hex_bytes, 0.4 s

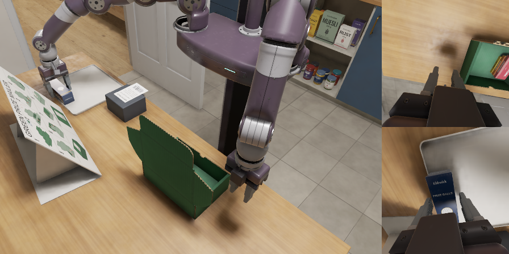R -525 762 1029, 1 100 1, 71 -1 70, 67. L 153 661 465, 0 100 0, -73 0 68, 34. Base. Camera 1617, 2 68 73, 100 -3 0

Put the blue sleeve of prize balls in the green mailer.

8068048087F77FE8009E0800800800800800800A38800800800
